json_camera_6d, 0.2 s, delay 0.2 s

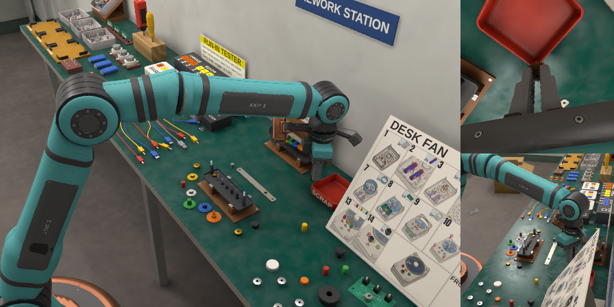R 232 56 1207, -1 80 60, -7 60 -80, 9. Camera 1639, 0 -80 -60
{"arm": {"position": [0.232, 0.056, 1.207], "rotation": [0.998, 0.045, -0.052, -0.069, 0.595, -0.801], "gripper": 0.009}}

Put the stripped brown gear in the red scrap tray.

{"arm": {"position": [0.281, 0.090, 1.227], "rotation": [1.000, -0.015, 0.020, 0.025, 0.597, -0.802], "gripper": 0.000}}
